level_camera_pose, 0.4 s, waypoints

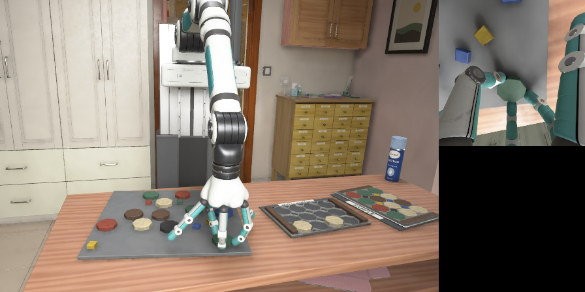R 22 389 659, 0 100 0, 54 0 -84, 43, tips 0 -30 146, 110 -36 131, 17 23 146, -18 24 146, -111 -36 130. Base. Camera 412, 1 26 97, 100 -4 0
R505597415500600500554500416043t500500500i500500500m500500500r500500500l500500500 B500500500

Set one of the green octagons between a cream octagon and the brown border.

R509591416500600500553500415028t500504498i494502505m497496498r502497499l509503507
